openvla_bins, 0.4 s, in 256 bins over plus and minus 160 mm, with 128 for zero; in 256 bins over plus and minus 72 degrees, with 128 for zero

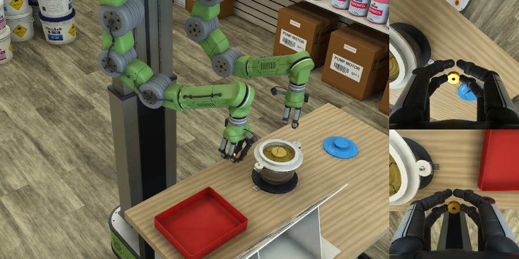R 139 94 1642, -1 80 60, -78 37 -51, 0, tips 18 -10 143, 18 6 142, -18 18 146, -18 -19 146. L 366 -28 1821, -2 80 59, 32 -56 77, 2, tips 18 11 143, 18 -7 142, -18 -19 146, -18 18 146. Base. Camera 2049, 2 -80 -60

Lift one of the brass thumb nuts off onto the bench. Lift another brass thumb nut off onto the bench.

114 186 173 128 135 133 2 128 119 132 128 140 134 128 139 134 128 117 133 123 177 180 128 127 127 0 128 133 130 128 120 132 128 121 132 128 135 132 128 128 128
